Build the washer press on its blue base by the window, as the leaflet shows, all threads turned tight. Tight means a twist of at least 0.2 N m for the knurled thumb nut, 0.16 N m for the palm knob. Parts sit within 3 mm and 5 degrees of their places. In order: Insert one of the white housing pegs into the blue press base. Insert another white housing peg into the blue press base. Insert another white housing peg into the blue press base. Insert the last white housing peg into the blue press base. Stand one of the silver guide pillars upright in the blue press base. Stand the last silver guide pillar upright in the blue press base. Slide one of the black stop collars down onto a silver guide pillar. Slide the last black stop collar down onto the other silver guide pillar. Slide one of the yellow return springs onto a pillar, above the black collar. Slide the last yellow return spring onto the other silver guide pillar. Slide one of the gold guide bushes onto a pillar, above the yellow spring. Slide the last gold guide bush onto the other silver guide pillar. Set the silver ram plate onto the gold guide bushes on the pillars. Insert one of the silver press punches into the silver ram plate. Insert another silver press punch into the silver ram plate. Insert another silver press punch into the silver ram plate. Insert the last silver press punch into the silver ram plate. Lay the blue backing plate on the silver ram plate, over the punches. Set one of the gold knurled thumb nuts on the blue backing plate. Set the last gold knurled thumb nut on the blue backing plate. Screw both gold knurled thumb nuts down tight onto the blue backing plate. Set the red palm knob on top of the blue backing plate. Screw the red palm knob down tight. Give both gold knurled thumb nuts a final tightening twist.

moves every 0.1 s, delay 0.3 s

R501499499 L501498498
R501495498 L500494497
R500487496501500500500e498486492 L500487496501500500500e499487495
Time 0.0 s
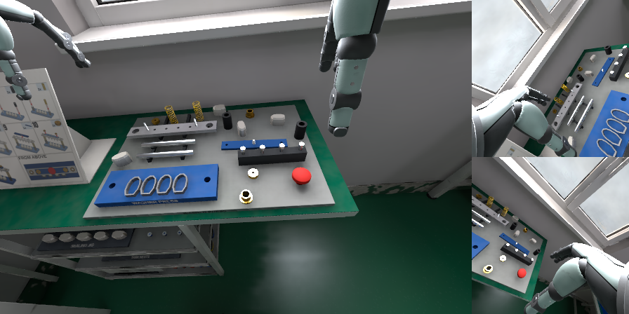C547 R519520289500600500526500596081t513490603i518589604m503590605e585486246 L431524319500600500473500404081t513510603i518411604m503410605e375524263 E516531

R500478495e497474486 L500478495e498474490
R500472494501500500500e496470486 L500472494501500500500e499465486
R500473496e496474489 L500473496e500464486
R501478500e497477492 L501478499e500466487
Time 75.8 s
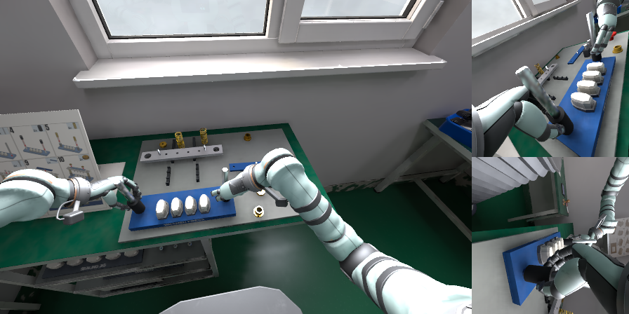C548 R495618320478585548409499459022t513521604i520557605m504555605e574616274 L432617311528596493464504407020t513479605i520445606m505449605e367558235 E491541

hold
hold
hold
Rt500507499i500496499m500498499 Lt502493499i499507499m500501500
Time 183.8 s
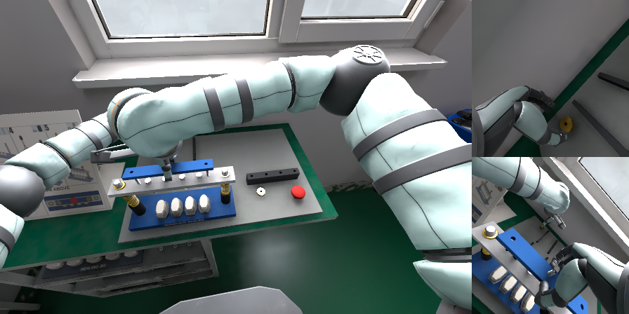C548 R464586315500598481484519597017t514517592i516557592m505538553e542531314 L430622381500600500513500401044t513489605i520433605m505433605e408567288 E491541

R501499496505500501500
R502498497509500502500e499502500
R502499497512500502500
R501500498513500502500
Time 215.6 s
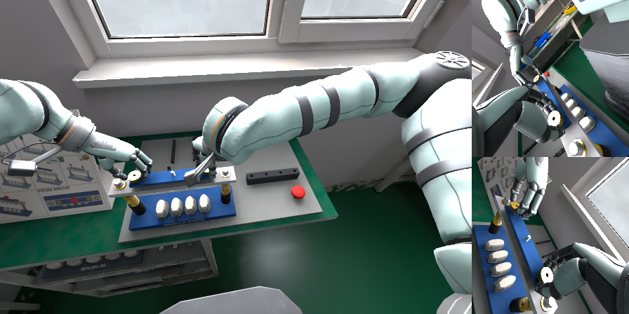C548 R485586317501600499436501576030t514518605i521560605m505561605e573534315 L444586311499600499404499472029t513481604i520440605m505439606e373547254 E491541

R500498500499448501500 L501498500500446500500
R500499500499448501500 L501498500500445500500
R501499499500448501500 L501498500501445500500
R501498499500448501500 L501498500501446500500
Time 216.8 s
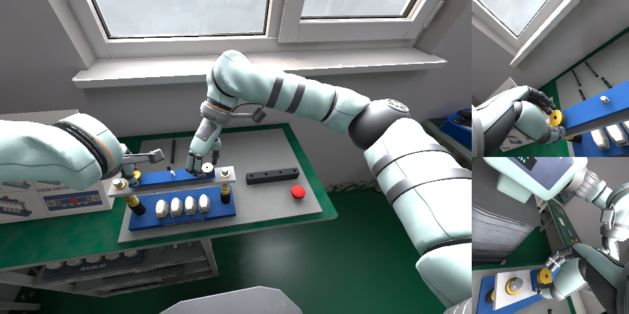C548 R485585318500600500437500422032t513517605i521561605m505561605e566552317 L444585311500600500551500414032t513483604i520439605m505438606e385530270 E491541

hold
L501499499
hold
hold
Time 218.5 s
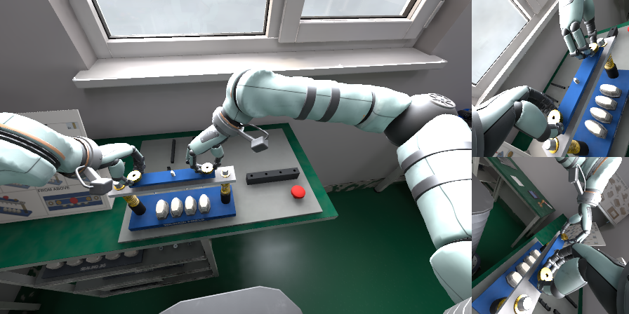C548 R485586318501600500400501492020t513523604i520555605m505556605e579547314 L444586311499600499471498404020t514477604i520444605m506444605e373540254 E491541

R501498500500550500500 L501498500500552499500
R501499500500550500500i499493498m500492497 L501499499500552500500
R501499500501550500500 L501499499500552500500
R501498499501550499500 L501498499500552500500
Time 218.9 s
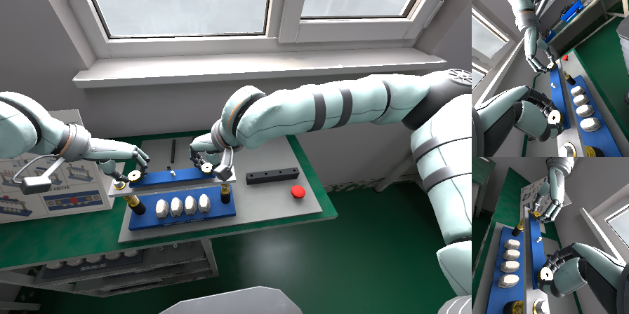C548 R485586318500600499422501563019t513524604i520555605m505556605e578538314 L444586311499600500412499453020t514477604i520444605m505445605e371543250 E491541

R501498499500546499500 L502498499500548500500
R502498499501529500500 L502498499500529500500
L502498499500510501500
hold
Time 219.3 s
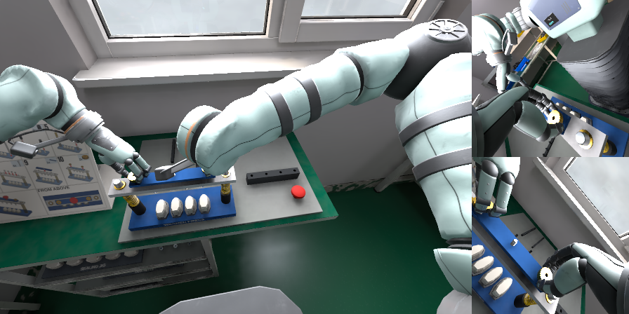C548 R485586318500600500486500599019t513524604i520555605m506556605e561523314 L444586311500600500405500530020t514477604i520445605m504445605e378550262 E491541

R502498499
hold
hold
L500498498
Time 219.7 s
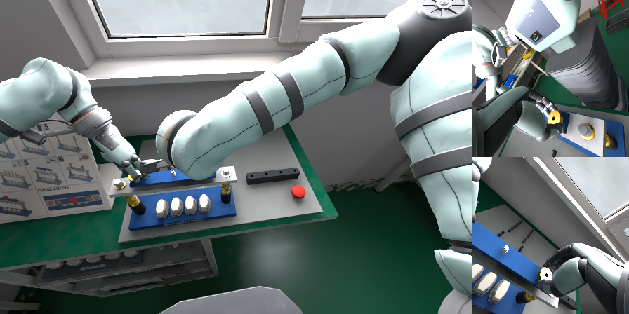C548 R485586318500600501503499600019t513524604i520554605m506556605e553517311 L445586311500600500411500546020t514477604i520445605m504445605e381551268 E491541

hold
hold
R502498499500498500500t500509498i499496499m499495499 L501498499500498500500t499492498i500504499m501505498
R502498499500496500500t500503500i500499500m500498500 L501498499500496500500t500497499i500501499m500502499
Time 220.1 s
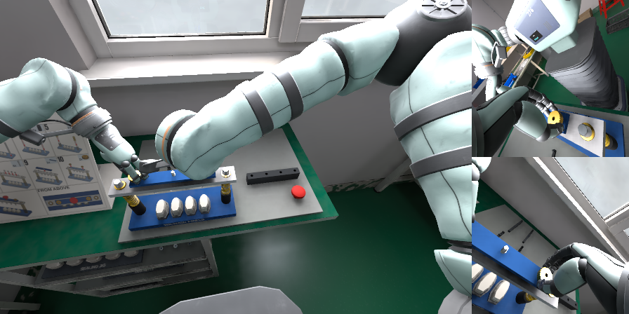C548 R485586318500600501503499600019t514523605i520554605m506556605e553517311 L444586311500600500411500546020t513477604i520445605m504445605e381551268 E491541

R502498499499493501500t500499500i500501500m500501500 L501498498500493500500t500501500i500499500m500499500
R501499499499488501500t500499500i500501500 L501498498500488500500t500501500i500499500
R501499499500473500500t499499500i500502500m500502500 L501498499500472500500t501502500i500498500m500498500
R501499499500456500500t499498500i500502500m500503500 L501498499500455501500t501502500i500497500m500498500
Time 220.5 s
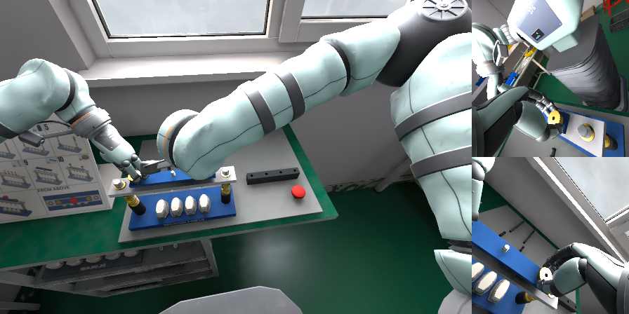C548 R485585318501600500499500600020t514523605i521555605m506556606e554518312 L444586311500600500409500542021t513477604i520444605m505444605e381551267 E491541

R502499498500449501500t499495500i500504500m500505500 L501498499500448500500t500503500i500496500m499497500
R502498499500448501500i500504500 L501498499500446500500m499497499
R502498500500448501500 L501498499501446500500i500497500
R501499500500447501500 L501498499501447500500t500502500m501499500
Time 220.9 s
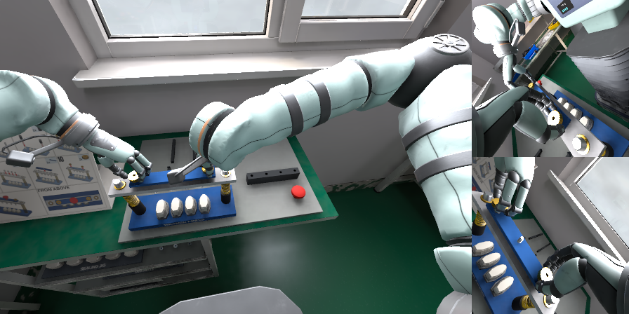C548 R485586317501600500452501588025t514520605i521558605m506559606e566527314 L444585311499600499400499492026t513480604i520442605m505441606e376549259 E491541

R500499500500447501500t499500500i499501500 L501499499500447499500i500499500
R500498501500448501500 L501499500500446499500
R500498501499449501500 L501498500501446500500
R501498500499448501500 L501498500501446500500t500501501
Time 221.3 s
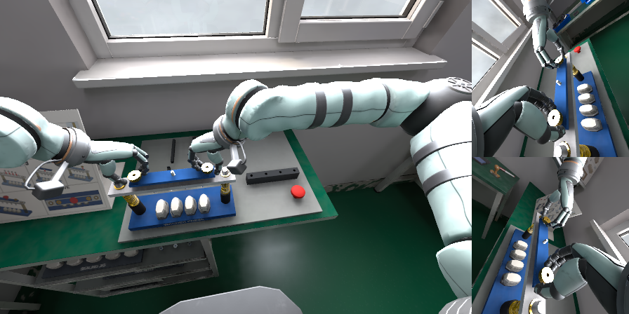C548 R485586318502600500404501527032t513517605i521561605m506562605e580541314 L444586311499600499438498422031t513482604i520438605m504438605e371541249 E491541

R501498499500448501500 L501498500500445500500
R500499498500452501500 L501497500500449501500
R500498498500470501500 L501497499501469502500
hold
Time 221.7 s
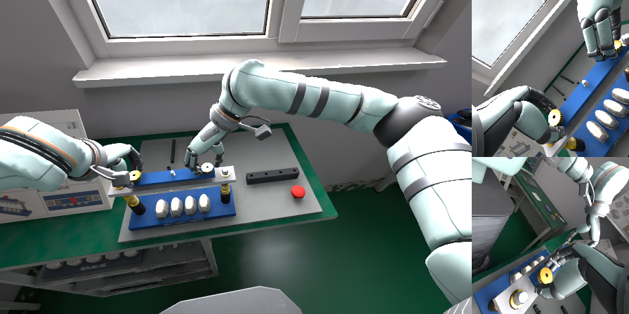C548 R485586318501600500413500450033t513517605i520562605m506562605e576549315 L444586311501600499515499401032t513483604i520438605m505438605e376537259 E491541

L500498498
R501499498501500499500
hold
hold
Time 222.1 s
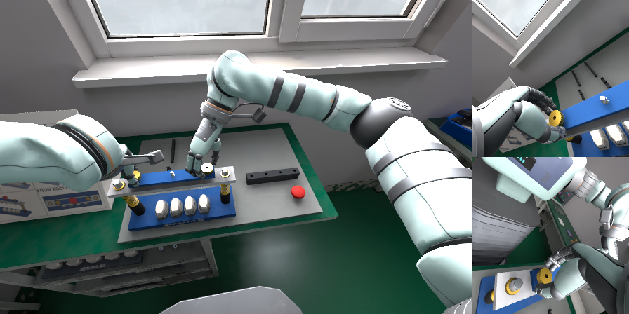C548 R485585317499600499437499422033t513517605i520562605m506562605e566551316 L444585311500600500551500414033t513483605i520438605m505438605e385530270 E491541

hold
L502499499500499500500
hold
hold
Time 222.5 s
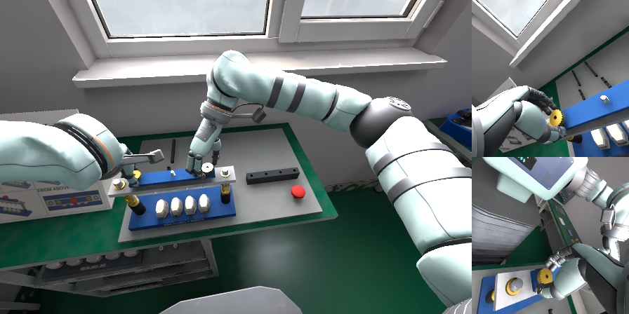C548 R485586318500600500437500422033t513517605i520562605m506562605e566551316 L444585311500600500551500414033t513483605i520438605m505438605e385531270 E491541

hold
R500498499500501500500t500507500i500495500m500494500 L501499499500501500500t500494500i500505500m500505500
R501498499500502500500 L501499499500503500500
R501499499500504500500t500506500i500495500m500494500 L500498499500505500500t500494500i500505500m500505500
R500499499500507500500t500502499i500499499m500499499 L500498499500507500500t500498500i500501500m500501500
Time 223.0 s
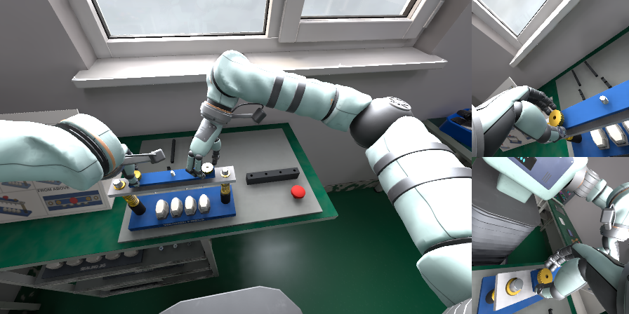C548 R485585318500600500437500422032t513517605i520562605m506562605e566551317 L444585311500600500551500414032t513483605i520438605m505439605e385530270 E491541

R500498499500512500500t501506498i500498499m500498499 L501498499500511500500t500494498i500502499m500502499
R500499499500518500500t501511497i500497499m499496498 L501499499500518500500t500490497i499504499m500504498
R501499499500531500500t501512496i500496499m499495498 L500499499500532499500t500493498i499503499m500503499
R501499498500543500500t501512497i499495499m500494498 L500499498500545499500t500493498m500504499
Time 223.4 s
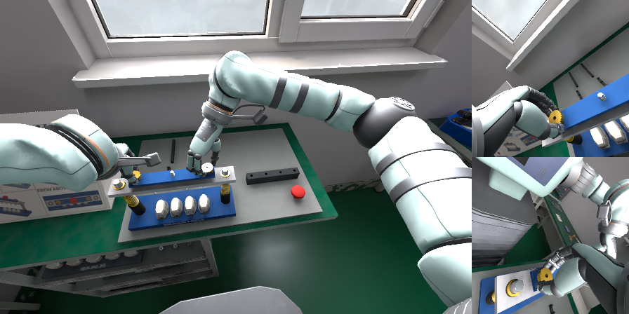C548 R485585318500600500430500429022t512522605i520557605m506557605e567551316 L444585311500600500543500410023t513478605i520443605m505443605e384532269 E491541

R500499498501548501500 L500499498500550500500t500492498i500504499
R500498499501549501500t502512497i499495499m500493498 L500499499501552500500t500490497m500505498
R501498500500549500500 L500499500501552499500t499490497i499506499m500506498
R501499500499549500500 L500498500500551499500t499489497
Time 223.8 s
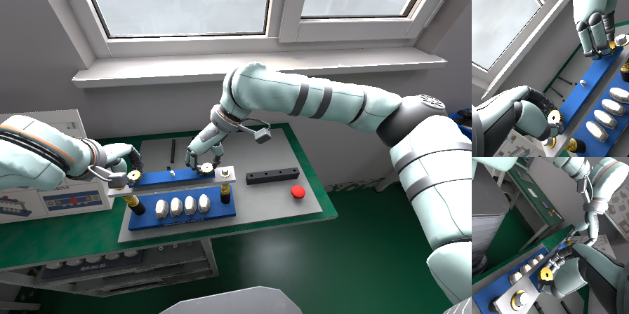C548 R485586318501600500403501474019t512524604i520556605m505557605e577549315 L444586311500600499490499400020t514476604i520444605m505444605e375538258 E491541

R500499500500550501500 L501498500500551500500
R501499500500550500500 L501499500500552500500
R501498500500550500500 L501499499500552500500
R500498500501550500500 L502499499500552500500
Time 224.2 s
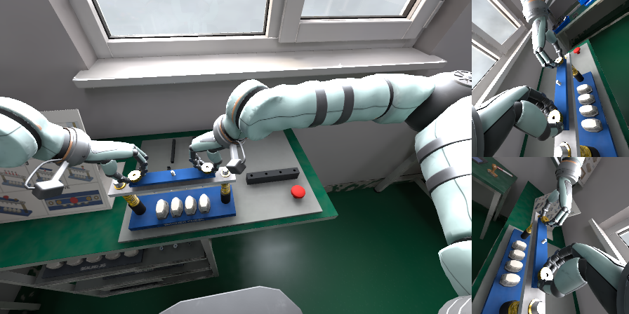C548 R485586318501600500412501547019t513524604i520556605m506557605e580538313 L444586311499600499423499436020t514476604i520444605m505444605e371542249 E491541

R501499500501550500500 L502498499500552500500
R501498499500546500500 L502498499500549500500
R502498499500529500500 L502498499500531500500
R502498499501510501500
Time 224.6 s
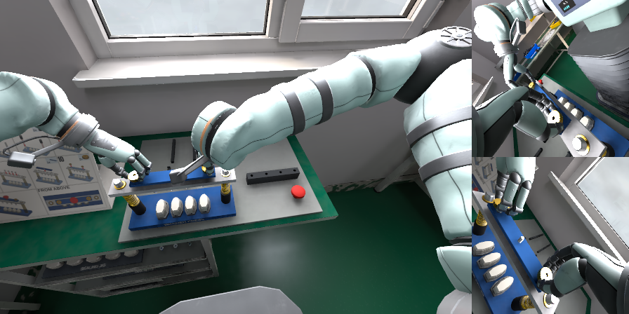C548 R485586318501600500468500595019t513524604i520556605m506556605e566525314 L444586311500600500401500510019t513476604i519445605m505444605e375549259 E491541

R502498499
R502498499500500500500t500512497m500494498
L502499499500500501500
L501499499
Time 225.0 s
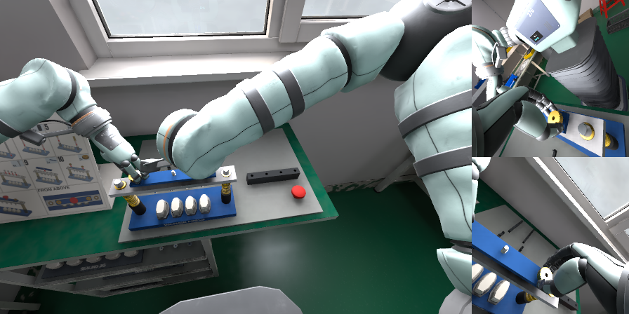C548 R485586318500600501503499600019t513524604i520556605m506556605e553515311 L445586311501600500411501546019t513476604i519445605m505444605e381551268 E491541

Rt500509497i499496499m499496498 Lt500492498i500504499m500504499
R501499499500498501500t500503500i500499500m500499500 L501498499500498500500t500497500i500501500m500502500
R501499499500496500500t500499500i500501500m500501500 L502498499500496500500t500501500i500499500m500499500
R502498499499494500500t500499500i500501500m500501500e507510504 L502499499500494500500t500501500i500498500m500499500
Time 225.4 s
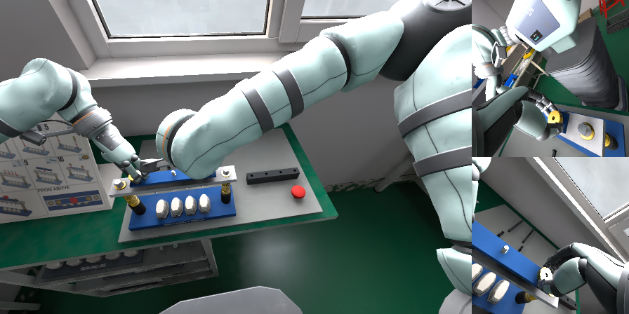C548 R485586318501600501503499600019t513524604i520556605m506556605e553515311 L444586311500600500411500546019t513476604i519445605m505444605e381551268 E491541

R502499499499489501500t500499500i500502500m500502500 L501499499500489500500t500501500i500498500m500498500
R501499499500472501500t500498500i500503500m500503500 L501499499500472501500t500501500i500497500m500497500
R501499499500456500500t499496500i500504500m500504500 L501498499500455501500t500503500i500497500m500496500
R502499499500450500500i500502500 L501498498500447500500
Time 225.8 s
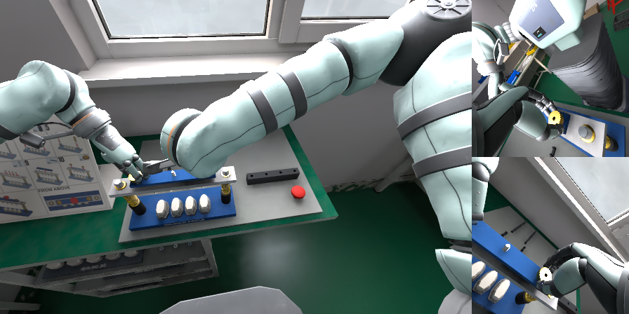C548 R485586318500600500495500600023t514521605i520557605m506557605e554517312 L445586312500600500408500538023t513478605i520443605m505443605e381551267 E491541

R502499499500448501500t499497500i500501500 L501498498501446500500t500503500i500498500
R501499499500447501500i500501500 L501498499501446500500
R501498499500448501500 L501498499500447499500t500502500i500499500
R501498500500448501500 L501498499500447499500
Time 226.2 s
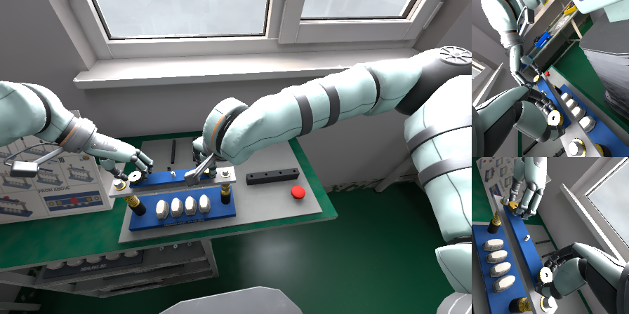C548 R485586318501600500436501577030t513518605i520560605m506561605e570531314 L444586311499600499404499472029t513481605i520440605m505439605e374548256 E491541

R500498501499448501500 L501498500500446500500m501500500
R500499500499448501500 L501498500501445500500
R501499500500448501500 L501498500501446500500
R501498499500448501500 L501498500500446500500
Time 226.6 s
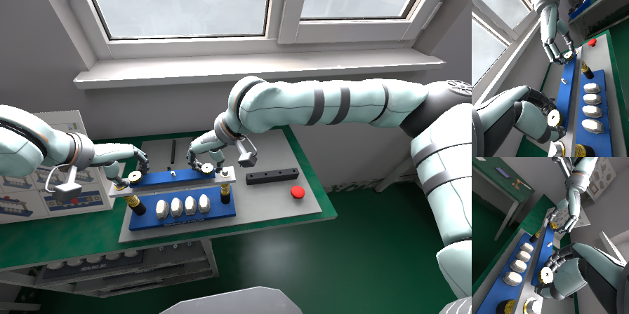C548 R485586318501600500400501508032t513517605i520561605m506561605e581541314 L444586311500600498455498411032t513483605i520439605m505439605e371540250 E491541

R500498498500452501500 L500498500500450501500
R500498498500470500500 L500497500501469502500
R500498498500490500500 L501497499501489502500
hold
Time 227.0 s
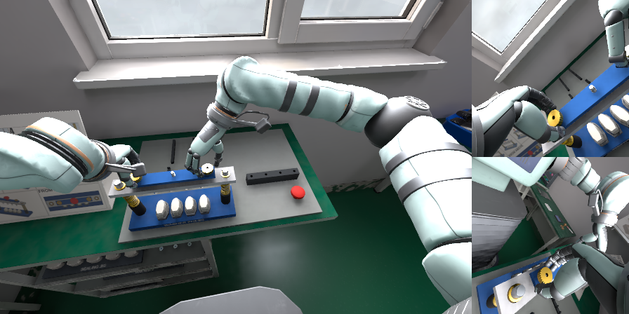C548 R485586318500600500424500435032t513517605i520561605m506561605e572550316 L444586311502600499535499406032t513483605i520439605m506439605e379536264 E491541

R501498498501500500500
R501499499
hold
R500499499500501500500t500506499i500496500m500495500 Lt500495500i500505500m500505500
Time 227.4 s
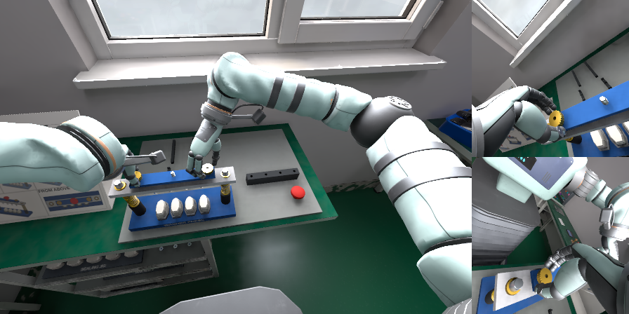C548 R485586318499600500437499422032t513517605i520561605m506561605e566550317 L444586311500600501551501414032t513483605i520439605m506439605e385531271 E491541

R501498499500502500500 L501499499499501500500
R501498499500503500500t500506500i500496500m500495500 L501499498499503500500t500495500i500505500m500505500
R501499499500505500500i500496500m500496500 L501498498500505500500t500499500i500501500m500501500
R500499498500509500500t500501500i500501500m500499500 L500498498500509500500t500495499i500502499m500503499
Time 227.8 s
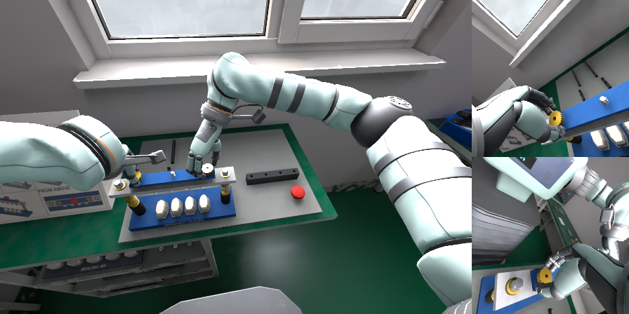C548 R485586318500600500436500423027t513520604i520559605m506559605e566550317 L444586311500600500551500414027t513481605i520441605m506441605e385531271 E491541

R500499498500514500500t500505498i500498499m500497498 L500499499500514500500t500493498i500503499m499504498
R501499499500524500500t501511497i499496499m499495498 L501499499500525500500t500494499
R501499499500538500500t501512497m499494498 L501499499500540499500t500494498
R501499499500547500500t502512497i499495499m500493498 L500499498500549499500t500493498i499503499
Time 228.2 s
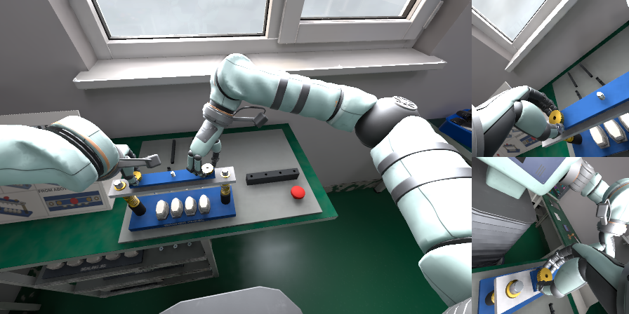C548 R485586318500600500428500430022t513521605i520557605m506556605e568550316 L444586311500600499541499409022t513478604i520444605m506443605e383533269 E491541

R501498499500549500500 L500499498501552500500t500492498i499504499m501504499
R501498499500549500500i500494499 L500499499501552500500t500491498i499505499m501506499
R501499499500549500500m499492498 L500499500500552499500t499490497i499506499m500506498
R501499500500549500500e490480501 L501499500500551499500
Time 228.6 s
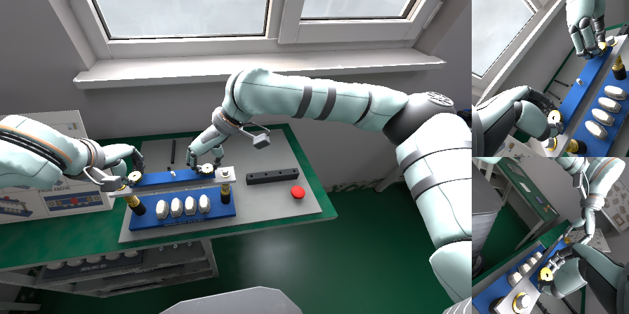C548 R485586318501600500401501483019t513524604i519555605m506556605e578547314 L444586311500600498481498402020t514476604i520444605m505443605e374539256 E491541

R501499500501550500500 L501499500500551499500
R501499500501550500500 L501498500500552500500
R501499500500550500500 L501498499500552500500
R501498499500550499500 L502499499500552500500
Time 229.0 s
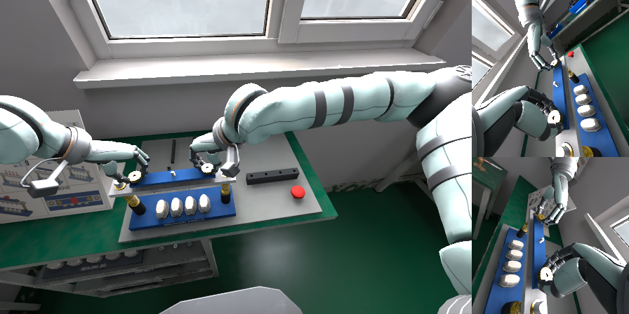C548 R485586318500600499416501555019t513524604i520555605m505556605e580536313 L444586311499600500417499445019t514476604i520444605m505444605e371542250 E491541

R502498499501550499500 L502499499500552500500
R502498499501539499500 L502498499499541500500
R502498499501518499500 L502498499499520500500
Rt500508498i499497499m500495498 L502498499500505501500
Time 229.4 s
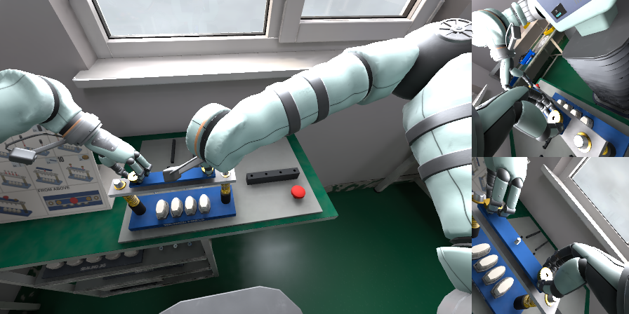C548 R485586318499600499477501597019t513524604i520555605m505556605e564523313 L444586311500600500402500520019t514476604i520445605m505444605e376549260 E491541

R502498499500501499500
Rt500509498
Rt500511497i499496499m500494498
Rt500509498i499497499m500495498
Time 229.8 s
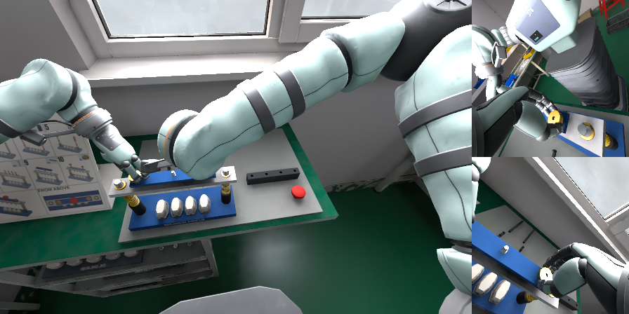C548 R485586318500600500503500600019t513523604i520555605m505555605e553515311 L444586311500600500411500546019t513476604i520445605m505444605e381551268 E491541

L502498498
Rt500510497i499496499 Lt498490497
Rt500509498i500497500
hold
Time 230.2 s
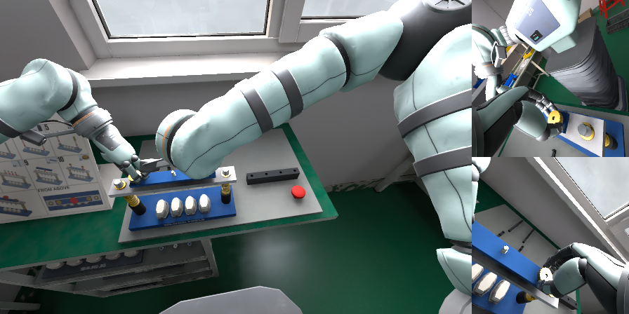C548 R485586318500600500503500600020t513523604i520555605m505555605e552515310 L444586311500600500411500546019t513476604i520445605m505444605e381550268 E491541

hold
hold
R502499499500498500500t500504499i500499499m500498499 L502498499500498500500t500495499i500502499m500503499
R502499499500496500500t500500499i499500500m500499500 L502498499500496500500t501500500i500499500m500501500
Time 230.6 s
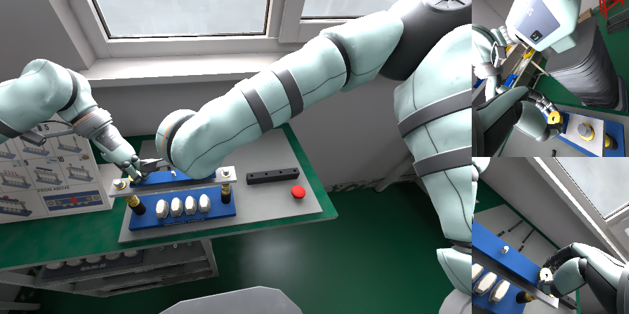C548 R485586318500600500503500600020t513523604i520555605m505555605e552515310 L444586311500600500411500546019t512476604i520445605m505444605e381550268 E491541

R502498499500493500500t500499500i500501500m500501500 L501498499500494500500t500501500m500499500
R501498499500489500500t500498500i500502500m500502500 L501498499500489500500t500501500i500498500m500498500
R501499499500473501500t499498500i500502500m500503500 L501498499500472501500t500501500i500498500m500497500
R501499499500456501500t499498500i500503500m500503500 L501498499500455501500t500502500i500497500m500497500
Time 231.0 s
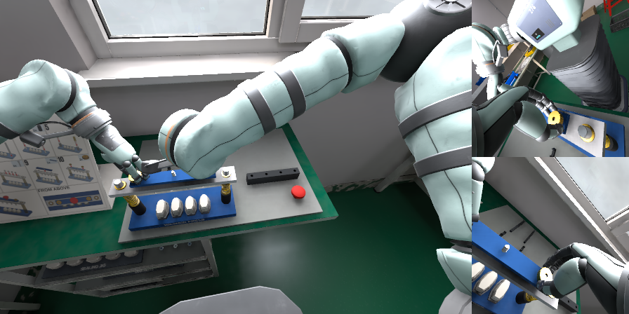C548 R485586318500600500499500600022t514522604i520556605m506556605e553516311 L445586311500600500409500542021t512478604i520444605m505444605e381550267 E491541

R502499499500449500500t499496500i500505500m500504500 L502498499501448500500t500503500i500497500m500497500
R503499499500448500500t500497500i500504500 L501498499501446500500i500497500m500499500
R502499499500448501500t500498500i500502500 L500498498500446499500t500502500m500499500
R501499500500448501500 L501498498500447499500
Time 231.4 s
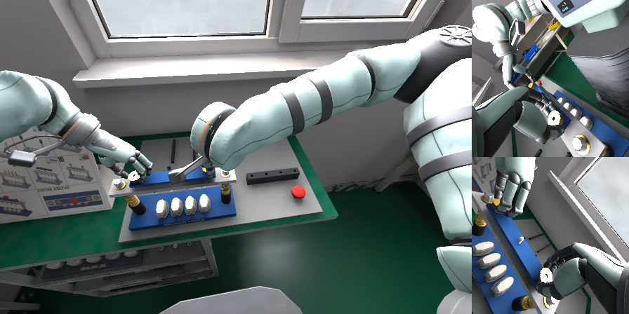C548 R485586318501600500452501587027t513519604i520559605m506559605e566525314 L444586311499600499400499492026t512479604i520442605m505440605e376549259 E491541

R500498501500449501500 L501499499500447500500t501502500i500499500
R500498501499449501500 L501499500501446500500
R501499500499448501500 L501498501501446500500
R500499499500447501500 L501498501500446500500
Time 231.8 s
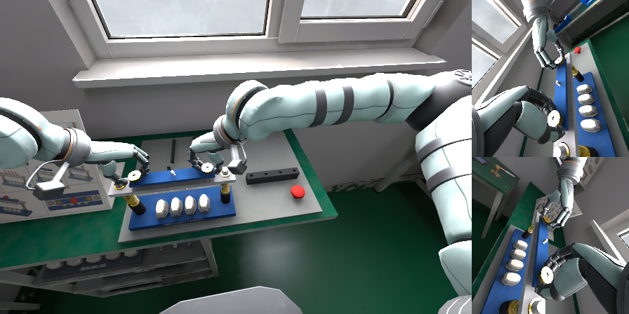C548 R485586318501600501404501527032t513517604i520562605m506562605e580538313 L444586311499600499438498422030t512482604i520439605m505439605e371541249 E491541

R500498499500448501500 L501498500500446500500
R500498498500452500500 L500498499501449501500
R500498498500470500500 L500497499501469502500
L501497499500489501500
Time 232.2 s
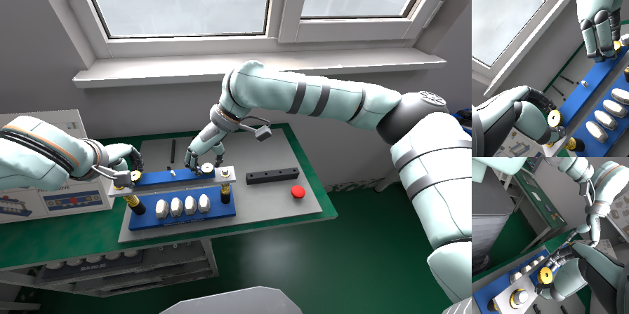C548 R485586318500600500413500450032t513517604i520562605m506562605e576547315 L445586311501600499515498401032t513483604i520438605m505439605e376537259 E491541

R501498497501498500500
L500498498500500501500
hold
R500499500500501500500
